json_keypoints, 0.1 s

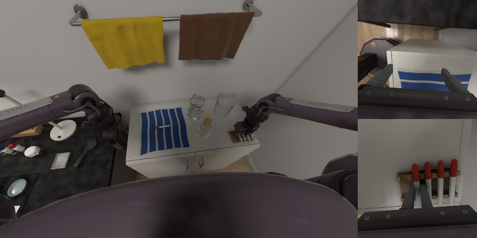R 396 -409 384, 1 0 -100, 2 -100 0, 13. L 417 259 472, 0 0 -100, 100 0 0, 110. Base. Camera 125 -9 1045, 54 -6 -84, -11 -99 0
{"right": {"points": [395.6, -409.3, 503.8, 395.9, -393.0, 383.8, 396.7, -426.0, 383.9]}, "left": {"points": [417.8, 259.7, 592.4, 482.4, 259.1, 472.2, 352.4, 259.7, 472.6]}, "base": [0.0, 0.0, 0.000]}

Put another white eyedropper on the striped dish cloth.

{"right": {"points": [391.2, -405.3, 527.9, 391.1, -390.2, 407.9, 392.6, -420.5, 407.9]}, "left": {"points": [417.4, 259.7, 592.7, 482.1, 259.1, 472.5, 352.1, 259.6, 472.8]}, "base": [-0.1, 0.0, 0.000]}
